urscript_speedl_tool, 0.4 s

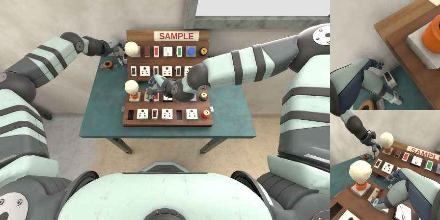R -63 483 334, -58 81 -1, -5 -2 100, 36, tips 13 5 104, 12 71 105, 5 36 62, -8 34 55. L -209 521 567, 39 92 7, 1 7 -100, 81, tips 13 11 103, 18 -96 101, 3 -93 105, -8 -34 55. Base. Head 0 63. Camera 571, 0 89 45, 100 0 0

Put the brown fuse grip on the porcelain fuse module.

speedl(in_tool([-0.028, 0.003, 0.004, -0.08, 0.54, 0.03]), a=5) # right
rq_move(171) # right
set_thumb([0.000, 0.008, 0.001]) # right
set_index([0.000, -0.005, 0.000]) # right
set_middle([0.003, -0.001, 0.000]) # right
set_ring([0.000, 0.003, 0.000]) # right
speedl(in_tool([0.001, 0.000, 0.000, 0.00, 0.00, 0.00]), a=5) # left
rq_move(0) # left
set_thumb([0.000, 0.000, 0.000]) # left
set_index([0.000, 0.000, 0.000]) # left
set_middle([0.000, 0.000, 0.000]) # left
set_ring([0.000, 0.000, 0.000]) # left
set_base([0.000, 0.000, 0.000])
set_head([0.00, 0.00])
